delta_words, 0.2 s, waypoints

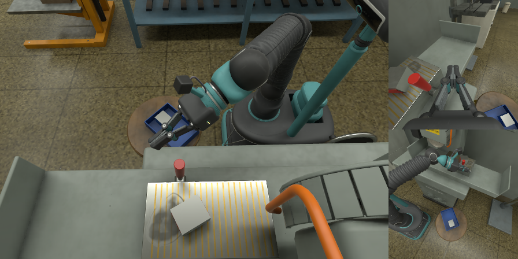R -85 425 202, -79 39 -47, -50 2 87, 0. Camera 1485, -2 88 48, 100 2 0

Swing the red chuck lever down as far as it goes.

R down 1 near 10 tipaway 3 ccw 1 tipright 4
